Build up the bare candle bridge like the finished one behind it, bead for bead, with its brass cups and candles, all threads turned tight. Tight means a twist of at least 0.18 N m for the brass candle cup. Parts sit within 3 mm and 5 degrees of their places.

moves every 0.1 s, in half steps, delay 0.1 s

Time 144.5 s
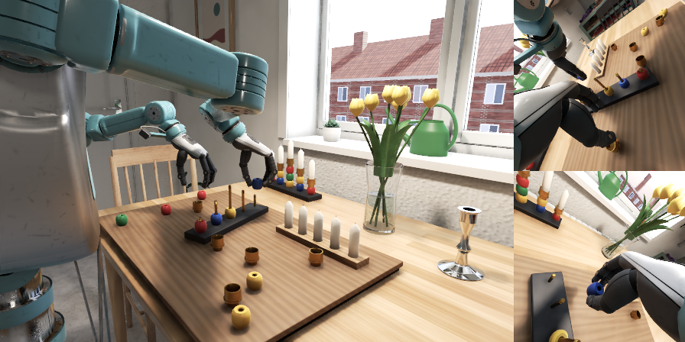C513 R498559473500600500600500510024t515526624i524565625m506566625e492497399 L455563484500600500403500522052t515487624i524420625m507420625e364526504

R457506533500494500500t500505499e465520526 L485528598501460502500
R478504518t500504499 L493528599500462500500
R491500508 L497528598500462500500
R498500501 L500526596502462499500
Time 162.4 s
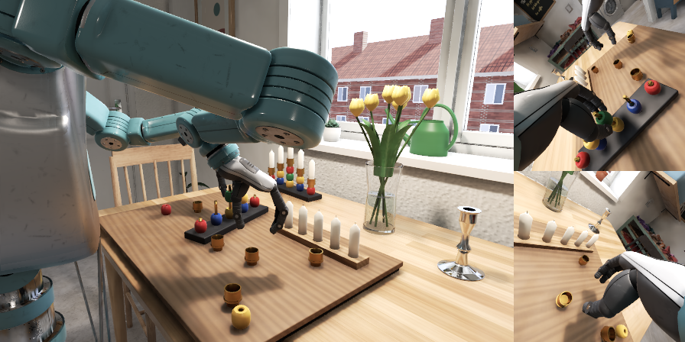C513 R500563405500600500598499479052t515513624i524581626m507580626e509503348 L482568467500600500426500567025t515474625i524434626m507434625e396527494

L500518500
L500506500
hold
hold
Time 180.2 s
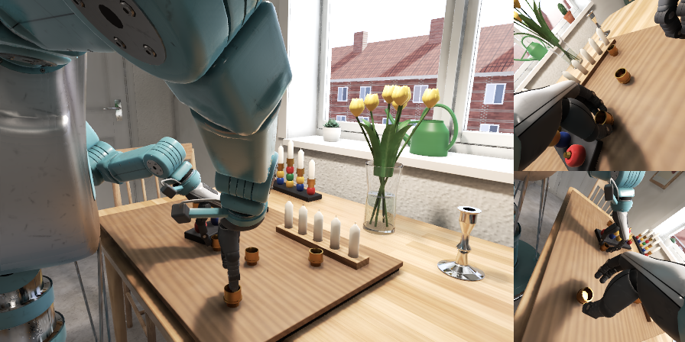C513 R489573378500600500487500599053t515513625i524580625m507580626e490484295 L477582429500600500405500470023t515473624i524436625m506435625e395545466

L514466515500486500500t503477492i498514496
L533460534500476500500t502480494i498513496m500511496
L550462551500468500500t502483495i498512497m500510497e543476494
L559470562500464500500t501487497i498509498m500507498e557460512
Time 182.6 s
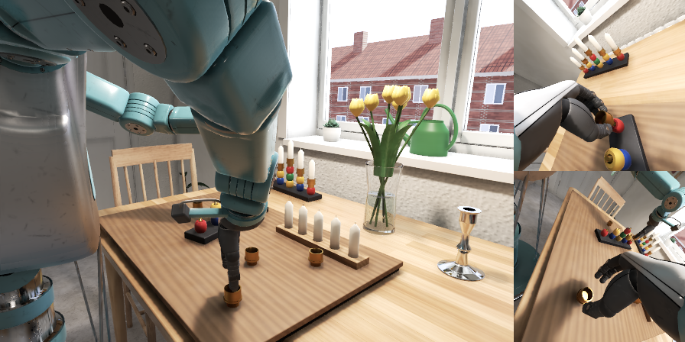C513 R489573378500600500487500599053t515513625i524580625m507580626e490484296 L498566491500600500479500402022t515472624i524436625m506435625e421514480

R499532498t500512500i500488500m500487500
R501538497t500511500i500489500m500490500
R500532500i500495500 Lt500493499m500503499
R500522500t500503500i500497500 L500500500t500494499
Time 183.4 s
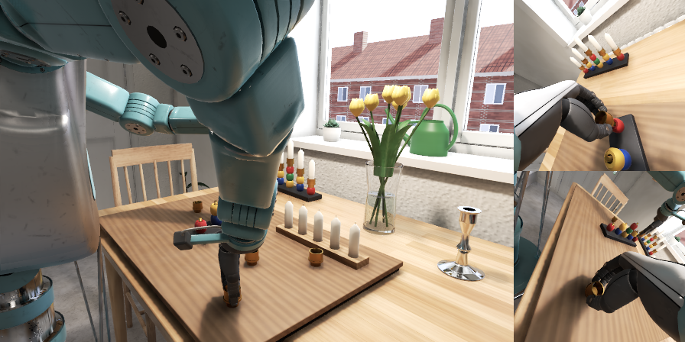C513 R489582378500600500486500599023t515527624i524565625m507565625e494487300 L498566491500600500479500402023t515473624i524436626m506435625e421514480

R500490504499496498500t502524492i498487496m499486495
R497474511499490498500t502522493i498488496m500487495 Lt500493498
R489464532500482500500t502519494i499489497m500488495 Lt501490498i499505499m500503499
R479466558500472500500t501514496i499492498m500492497 Lt501489498m500504499
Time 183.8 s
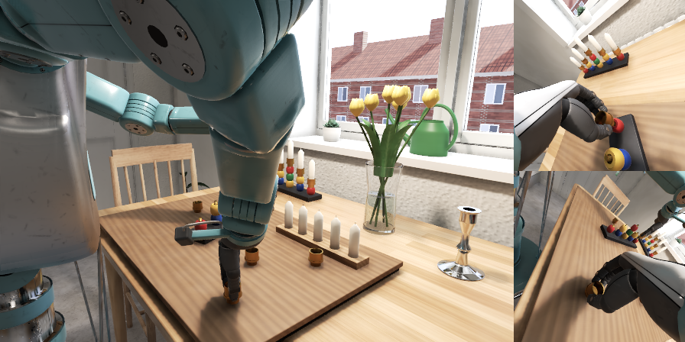C513 R489580379500600500483501598021t515529624i524564625m506565625e494486300 L498566491499600500479500402023t515473624i524436625m506435625e421514480

R472472576500464500500t501510498i499494499m500494498 L500500500i499506498m500505498
R469476583500462500500t501507499i499496499m500495498 Lt501491498m500504498
R469478583500462500500t501505499i499497499m500496498 Lt501493499i499505499
R470478584500462500500t501503499i499498499m500497499 Lt501495499i499504499m500502499
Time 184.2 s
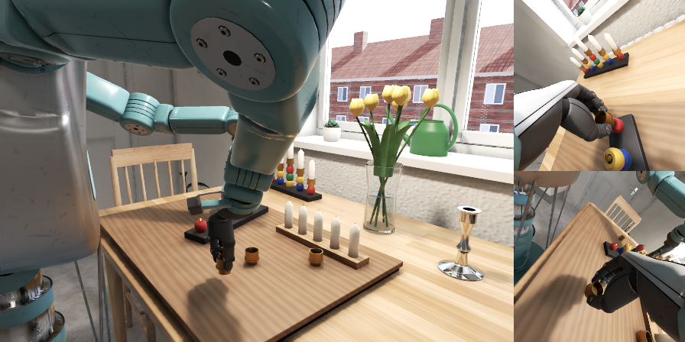C513 R485574391500600500463501593022t515528624i524564626m506565625e502487312 L498566491500600500479500402022t515472624i524436626m507435625e421514480

R468480585501464502500t500503499i500499499m500498499 Li499503499
R468482585501464502500i500499500 Lt501496499i499503499m500501500
R470480584502462499500t500507499i500497500m500497499 Lt501497499
R470480584502462499500t501512497i499495499m500495498e517498607
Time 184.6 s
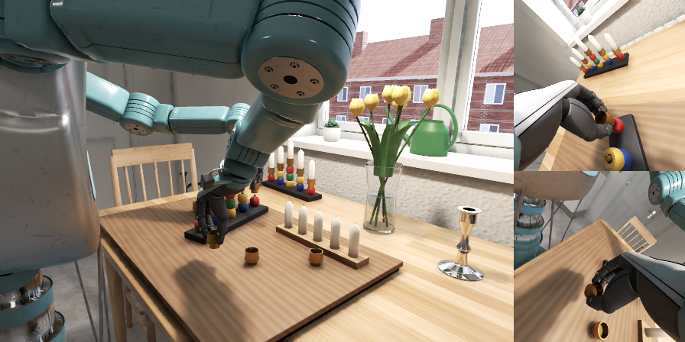C513 R478570408500600499439500580023t515526624i524564625m506564625e510489332 L498566491499600500479500402023t515473625i524436625m507435625e421514480

R470480584500464500500t501514497i499493498m500494498 Lt500494499
R470480584500464500500t501511497i499494498 Lt500491498i499504499m500503499
R469484583500464500500 Lt501489498i499506499
R471490579502464499500t501509498i499495499 Lt501490498
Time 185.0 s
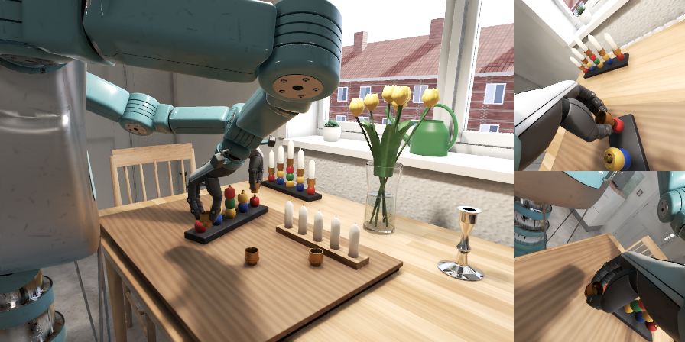C513 R471565429500600500418501557022t515528624i524564625m507565625e512489355 L498566491499600500479500402023t515473624i524436625m507435625e421514480

R476498564502470499500t501508498i499496499m500495498 Lt501492498
R482508544500482500500 Lt501494499i499505499
R491512524500490500500t501507499m500495499 Lt501496499i499504499m500502499
Lt500497499i499503499m500501499
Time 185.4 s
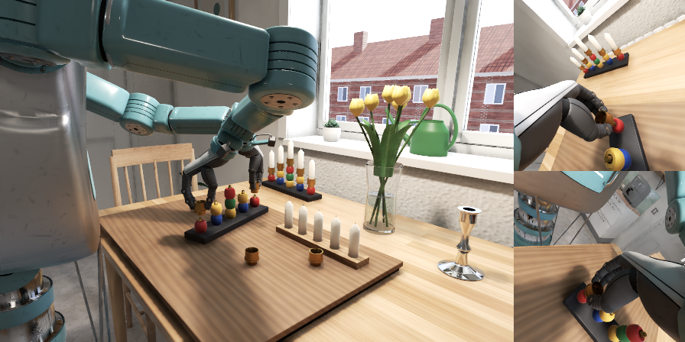C513 R466564441501600500408501540022t515527624i524564625m507565625e509493372 L498566491500600500479500402022t515472624i524436626m507435625e421514480

Rt501506499m499496499 Lt500498499
Rt500506499i499497500 Li500502499
Rt500504499i500498500m500498499 Lt501495499i500503499m500501500
R500500500t500503499 L500500500t501490498i499504499m500502500
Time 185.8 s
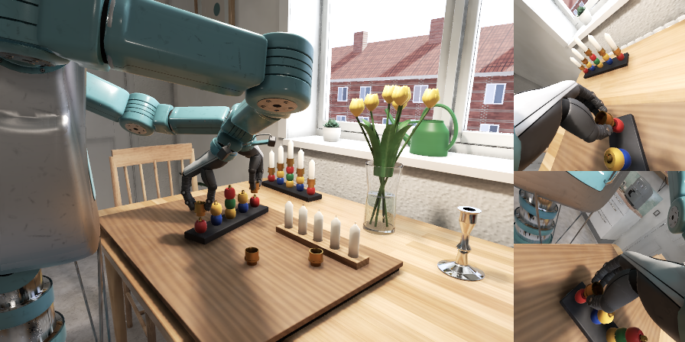C513 R465566443500600500407500537023t515527624i524564626m506564626e508494373 L498566491500600500479500402023t515474624i524436626m507435625e421514480

R500504500t500502499i500498499 L500504500499500498500t501485496i499507498m500505498
R499508498501502502500m500499499 L499508498t501484496i499508498m499506498
R499512498t500502500e500502500 L499512498t501487497
R500512500t500506499m500498499 L499514498t501489497
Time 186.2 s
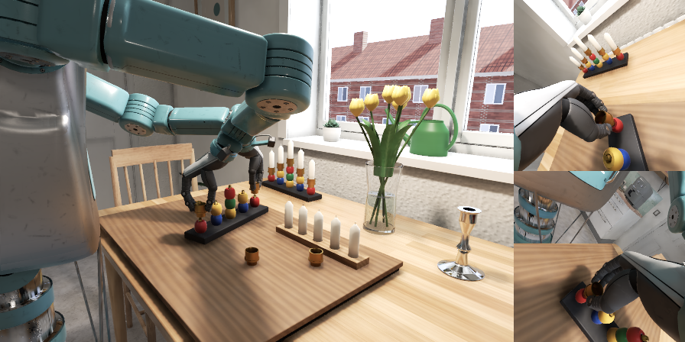C513 R465566443500600500407500537023t515526624i524564626m507564625e508495373 L498566491500600500479500402022t515472624i524436626m507435625e420515480

R500512500t501510498i499497499m500496499 L500514500t501490498i498507498m500505498
R500514500500502500500t501513497i499495499m500495499 L500514500t501492499i499506499m500504499
R500510500500510500500 L502510499500508500500t501494499i499505499m500503499
R502504499500520500500t501509498 L500506500500520500500t500494499i499504499
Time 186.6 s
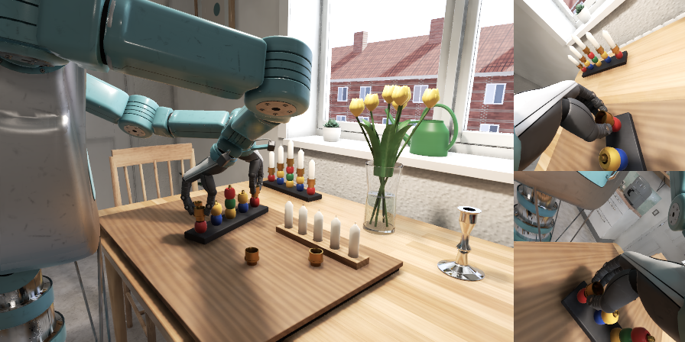C513 R465569443500600501408499538022t515527624i524564625m507565625e508496373 L499569491501600500479500402022t515473624i524436626m506435625e420515479

R502506499499538498500t501508498 L500506500500536500500t500496499m501502500
R503506501499554498500t501506499i499497499m500495498e510462487 L500504500498548501500t500497499i499503499m501501500
R503506501499562498500t501505499m500496499 L499504498498556501500t500498499
R503504498500560500500e505440509 L499504498500554500500
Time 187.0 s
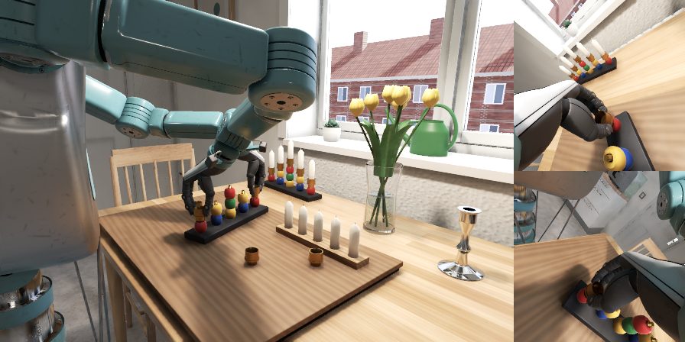C513 R465569444500600501417500556022t515527624i524563626m507564625e509492370 L499569491501600500461501408022t515473625i524436626m506435625e416517485

R501504497499552503500 L500504500500548500500t500496499
R501504497499546503500t501507499 L500504500498544501500t500492499i500504499m500502499
R501504497498548501500 L500504500500542500500t500488497i499506498m500504498
R499506498500552500500 L500504500500544500500t500487497i499507498m500505498e477490528
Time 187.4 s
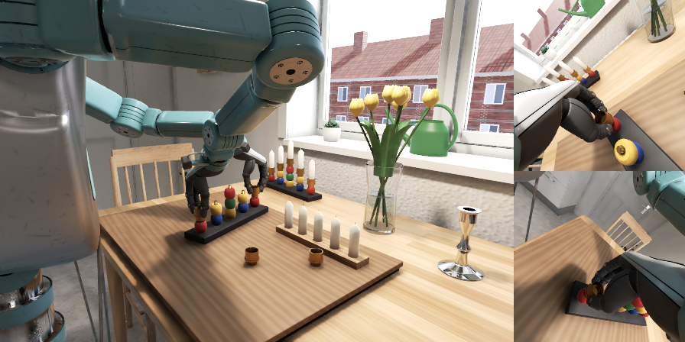C513 R465569444500600501448499586023t515527624i524564625m507564626e510485370 L499569491500600500428500430023t516473624i524436626m507435625e409517492

R499506498499570498500e491582466 L500504500498562501500t500489498i499506499m500504499
R501506497498592501500t502505499 L500504500499582503500
R502504499500602500500t502504499i500498500m499497499 L497504499500590500500t500490498i499505499
R502504499500600500500e465578524 L497504499500588500500t500492498i499504499m500503499e496472521
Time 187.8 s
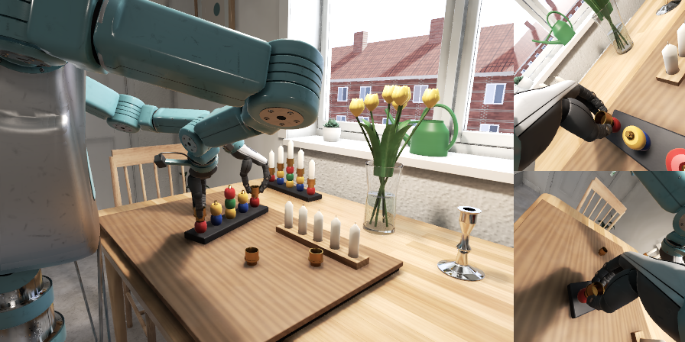C513 R465569444501600500486500599023t514527624i524564625m507565626e509501363 L499569491500600500408500460022t515473624i524437626m507435625e404514498

R502504499500596500500t502503499 L498504501498582501500t500495499i499503499m500502499
R502504499500592500500e456558551 L499504503498580501500t500496499
R499504498500588500500t501506499 L501504502500576500500t500497499i500502499m500501500
R499504498500580500500t501508499i499496499m500496499 L501504502500570500500t500498499
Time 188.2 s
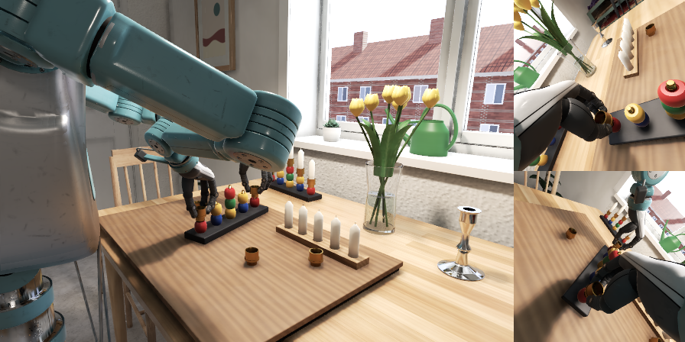C513 R465569444500600500553500585023t515526624i524564626m506564625e501515370 L498569491499600500402500520022t515473624i524436626m507435625e406509500

R499504498499572498500t501510498i499495498e453538545 L501504502500564500500t500497499
R499504498499566498500t502508498 L501502502500558500500t499492498i499504499m500502499
R499502498500544500500t501506499i499496499 L500502500500540500500t499487498i499506499m500504499
R499502498500520500500i499497499 L499502498500518500500t499483496i499509498m499506498
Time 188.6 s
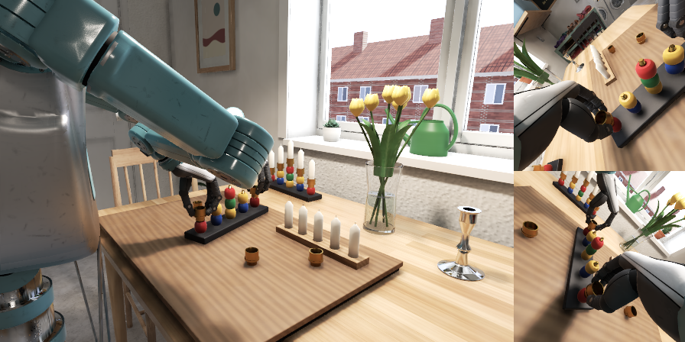C513 R465569443500600500590500544022t515527624i524564625m506564625e491524379 L499569491500600500423500564023t516474624i524436625m507435625e417507491

Rt501507499i499496499
Rt501506499 Lt500488497i499506498m500504499
Ri499496499m500496499 Lt500492498i499504499m500503499
R500504500498498501500t501503499i499498499m500498499 Lt500495499i499503499m500502499
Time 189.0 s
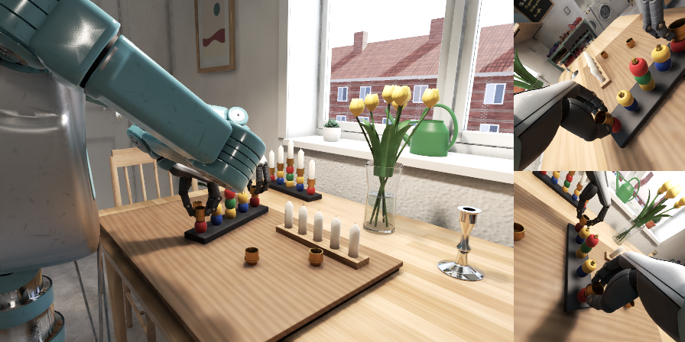C513 R465569443501600500595499530022t515527624i524564625m506564626e489525381 L498569491500600499432500573021t515472624i524437626m506435625e420505489

R500504500498494501500t500501500i500499500m500499500 L500502500500496500500t500499500i500501500m500501500
R500504500500484500500t500499500i500501500m500501500 L501502502501484502500t500501500i500499500m500499500
R500504500500466500500t500499500i500502500m500502500 L501504502501464502500i500498500m500498500
R500502500500448500500t500498500i500502500m500503500e539470469 L499504503500446500500t500501500i500498500m500497500
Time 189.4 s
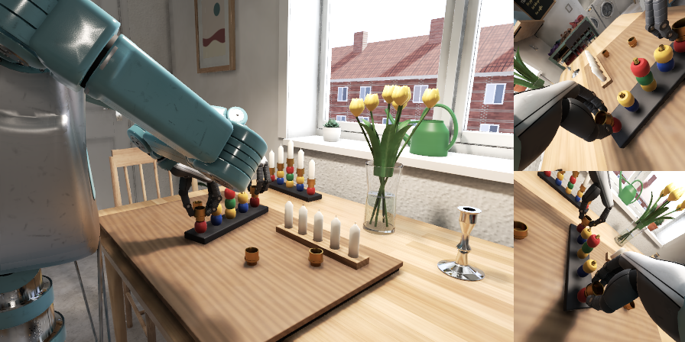C513 R465569443501600500594499535024t515526624i524565625m506564625e490524380 L499569491500600500428500570024t515474625i524436626m506435625e418506490

R500502500500434500500t500497500i500503500m500504500 L498502501500434500500t500502500i500497500m500497500
R500500500501426502500t500495500i500506500m500507500 L499502498500428500500t501505500i500492500m500495501
R500500500501424502500t500496500m500505500e547454450 L501500497499424498500i499493499m500496500
R500498500500426500500t500499500i500503500 L501498497499422498500t500502499
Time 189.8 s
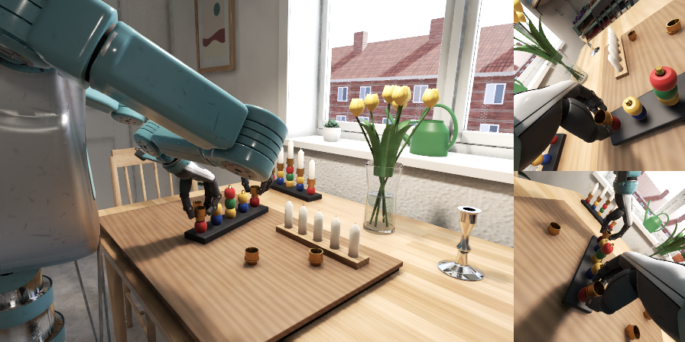C513 R465570443501600500569499572031t515523624i524569625m506569625e499518372 L498570491499600501405499532030t515476625i525431626m506432625e407509499

R502500499500424500500 L500498500499422498500i499499500
R502500499499416503500 L500500500499414498500t500499500i500501500m500499500
R500500500499406503500e534424479 L503500501500404500500
R500500500501404502500 L503498501500400500500
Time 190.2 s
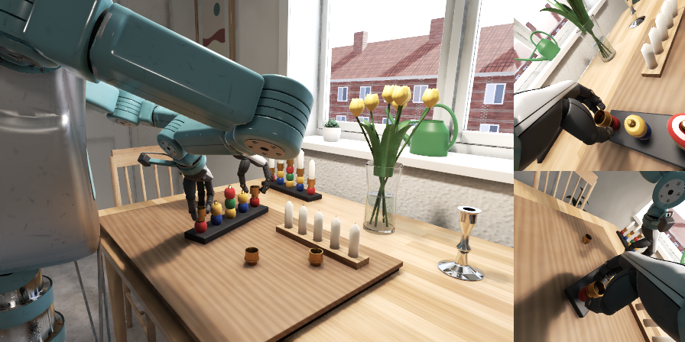C513 R465570443501600500518500598035t515522624i524572625m506572625e506507363 L498570491500600500403500475036t515479624i524427625m506429625e404512500

R500498500501408502500 L501500502500404500500
R501498502501424502500 L498500501502420499500
R504498502500442500500 L500500500502438499500
R507500503499454498500e492444545 L500502500500450500500
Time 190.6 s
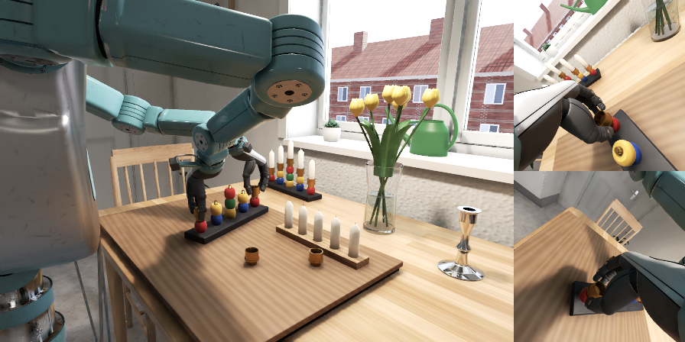C513 R465570443500600500455500589035t515522624i524572625m506572625e511488368 L499570491501600500439500421035t515478624i524428625m506428625e412516491

R505498504499458498500e495498515 L500502500499456503500
R499500503500456500500e500548488 L500500500501456502500
R497500499498442501500e496576486 L499500498501444502500e546476453
R499500498498428501500 L499502498500428500500e563456438
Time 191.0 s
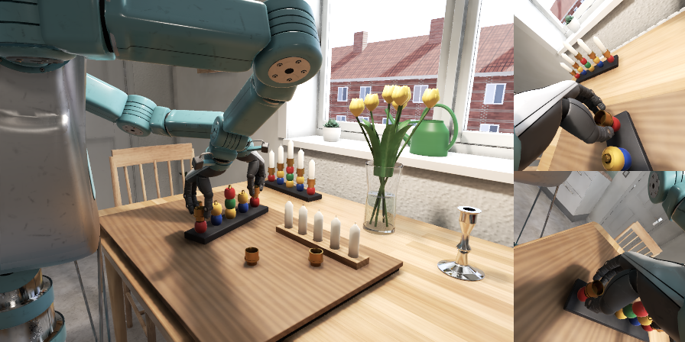C513 R466570444501600500429500571035t515522624i524572625m506572625e510486372 L499570491501600500469500405035t515478624i524428625m506428625e419515482

R499498498501434502500 L503498501500434500500
R497500499501464502500 L501498502500464500500e533470458
hold
hold
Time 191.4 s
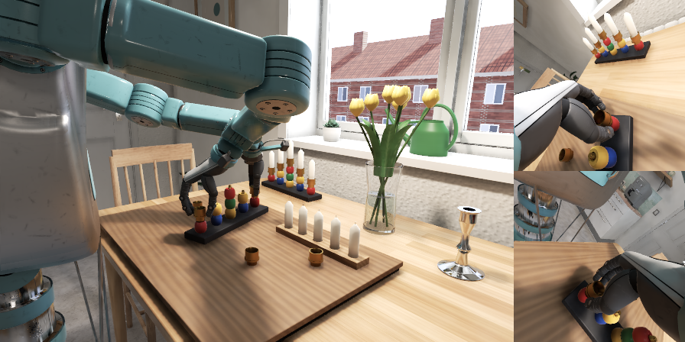C513 R465569443499600500407499537035t515522624i524572625m506572625e507495374 L499570490500600499510499400035t515478624i524428625m506428625e429507471

R501500502502500499500 L500500500
hold
Rt500503500i500498500m500498500 Lt500498500i500501500m500502500
R502500496500502500500t500506500i500495500m500495500 L498500501500502500500t500495500i500504500m500504500
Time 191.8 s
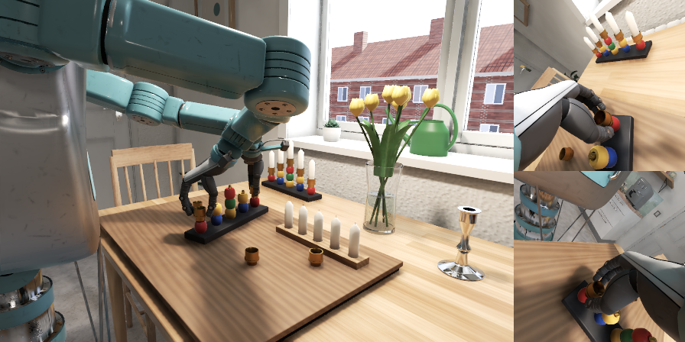C513 R465570443500600500407500536035t515522624i524572625m506572625e507495374 L499570491500600500510500401035t515478624i524428625m506428625e429507471

R506500494500504500500i500495500 L498500501500504500500m500504500
R505500497500506500500t500505500i500495500m500495500 L497500499500506500500t500495500i500504500m500504500e495498515
R503502498500510500500t500503499i500498499m500498499 L499500498500510500500i500504500m500504500e494494518
R502502499500516500500t500504499i499497499m500497499 L500500500500516500500t499500500i500499500m500499500
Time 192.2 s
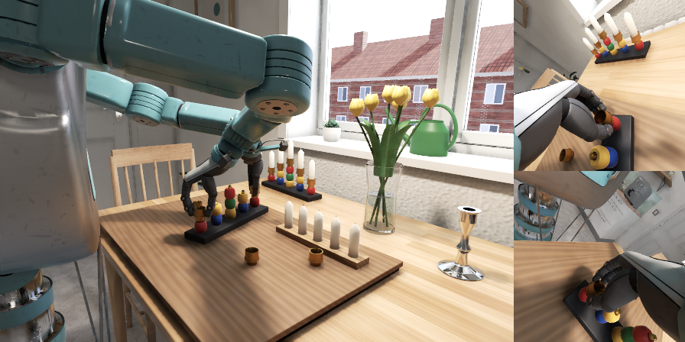C513 R466569443500600501408499538026t515528624i524568626m506569626e508495373 L498570491500600500508500400027t516474625i524432625m506432625e428507473

R502502499500524500500 L500502500500524500500t501487496i499505499m500505498
R503500501499538498500t500505499i499496500m500495499e509478488 L500502500500538500500t502474491i498511497m499511496
R504502500499548498500t501506498i499495499e511458491 L501500502500548500500t503468487i498515495m499515494
R504502500500554500500m500494498 L501500502500554500500t502471488
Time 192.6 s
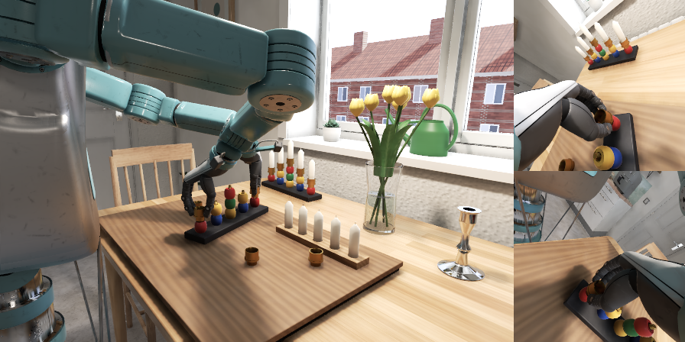C513 R466570443500600500416500554024t515529624i524567625m506569625e509493371 L498570491500600500489500401022t516471624i523433625m506434625e424508480

R504502500500556500500t501507498i499494498m500494498e507460493 L501500502500554500500t502471489
R503502498500554500500m500493498e506492482 L501500502500554500500t502473490i499513496m500513495
R503502498500554500500t500508498i499493498 L501500502498556501500t501476491i499512497m500512496
R503502498500556500500t500510498m500493498 L501500502498556501500t501478492i499510497m500510496
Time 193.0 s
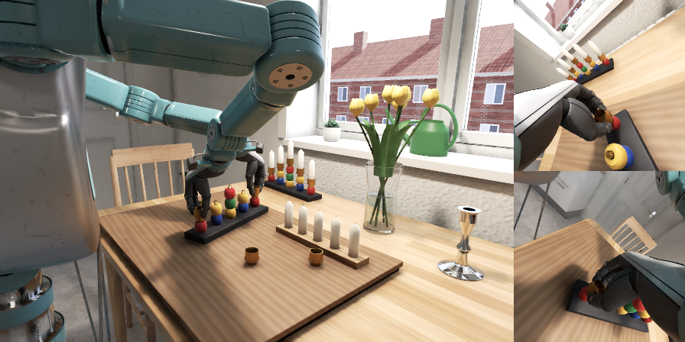C513 R465570443500600500442500582023t516530623i524567625m506568625e510486369 L498570491500600500452501412021t516470624i524434625m505435625e417508490

R503502498500560500500i499492498m500492497 L501500502500560500500t500481494i498509498m500509497
R504502500497578499500t500511497 L503500501500578500500t500483495i499508498m500507497
R504502500499594498500t500512496i499491498m499491497 L502500499498592501500t500485495i499507498
R507500500502594499500t501513496m499490497e473574505 L500502500497590499500t500486496m501506498
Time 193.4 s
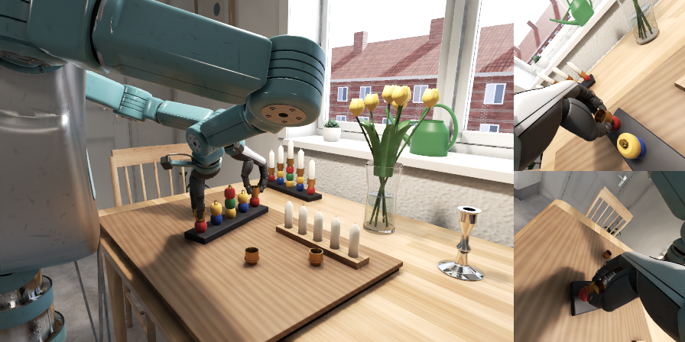C513 R465570443500600500484500599022t516531624i524567625m507568625e509500362 L498570491500600500417500444021t516471624i524434625m505435625e409507499

R507500500502586499500t501514496 L500502500497582499500t499487496i499506498m501506498
R507500500500578500500t500516495i498491497 L501502497500578500500t500485496i499508498m500507498
R506500499499574498500t499517494i498490497m500491497 L501500497500574500500t500484495m500508497
R508500498499572498500t499518494e463538544 L502500499500570500500t501482495i499509498m500509497
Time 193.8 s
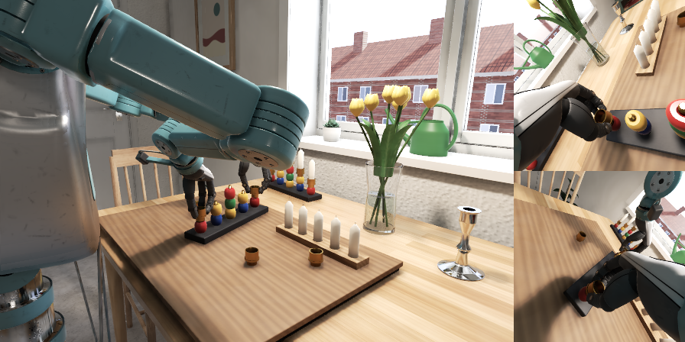C513 R465570443499600500544500590022t517530624i525566625m506567625e503514365 L498570491500600500400500502022t515471624i524433625m506434625e405504504

R508500498499570498500t499519493e462534545 L502500499500568500500t501483495
R508500498501566497500t499518494e461534543 L501500497500566500500
R508500498499562498500e460532539 L501500497500562500500t501484495i498508498m500508497
R508500498499562498500t499518494i498491498e458528535 L501500497501560502500t501485496i498507498
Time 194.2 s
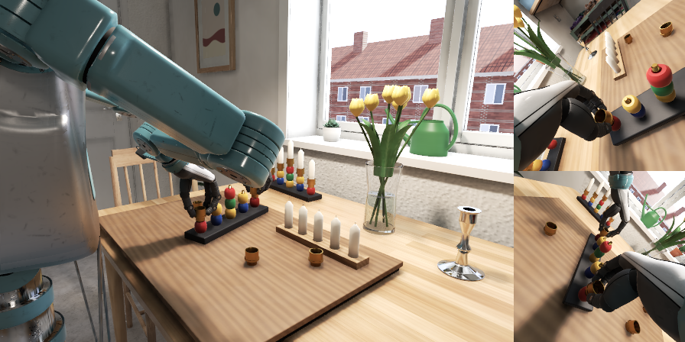C513 R465570443499600500577500563022t517530624i524566625m507566625e495522374 L498570491500600500410500543021t515470624i524434625m506434625e410505499

R507500496499546498500t499518494i498492498m499493497e469520526 L500500496500546500500t500486496m500507498
R507500496499524498500t499517495i498493498 L500500496500524500500t500487496i499507498
Rt499516495m500494498 Lt501486496
Ri499494498 Lt502486496
